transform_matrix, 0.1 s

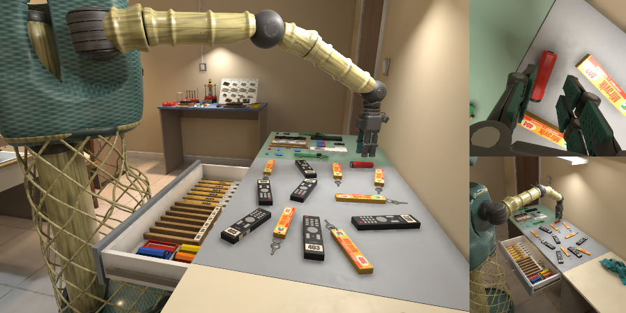R 1013 -364 877, 0 0 -100, -34 -94 0, 37. Base. Camera 150 -1202 1214, 32 89 -31, 94 -34 -1
matrix: 0.942 -0.335 -0.002 1.013 -0.335 -0.942 -0.003 -0.364 -0.001 0.004 -1.000 0.877; gripper: 0.037
base: 0.000 0.000 0.000

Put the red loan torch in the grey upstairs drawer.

matrix: 0.942 -0.335 0.007 1.015 -0.335 -0.942 -0.006 -0.364 0.008 0.003 -1.000 0.877
